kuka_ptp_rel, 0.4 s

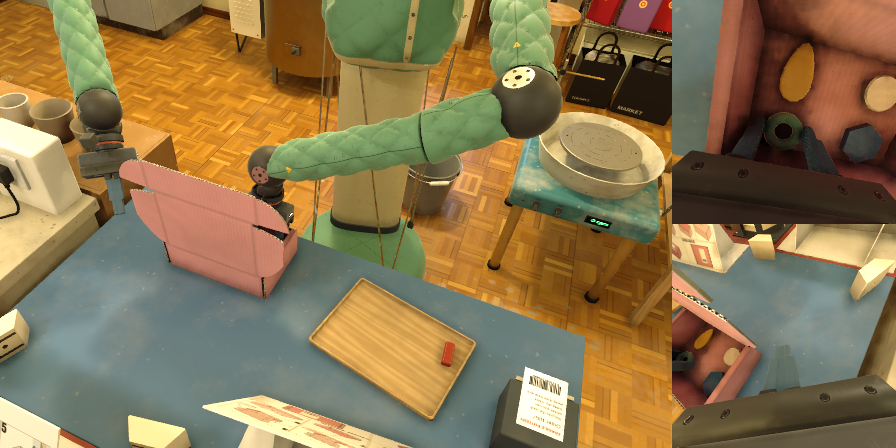R joints 81 88 -111 116 61 -19 18, 662 -531 142, 65 29 -70, 41 -91 0, 0. L joints 83 2 -117 97 67 -63 90, 613 -237 25, 17 -5 -98, -26 -97 0, 52. Torso joints 796. Camera 1379 -34 888, -71 -4 -71, -11 99 5

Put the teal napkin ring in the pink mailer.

R: PTP_REL {A1 0.02, A2 0.03, A3 0.01, A4 -0.01, A5 0.16, A6 0.00, A7 -0.15}
L: PTP_REL {A1 -0.37, A2 -0.16, A3 -0.15, A4 -0.51, A5 -0.06, A6 0.12, A7 -0.22}
L: GRIP(66.6)
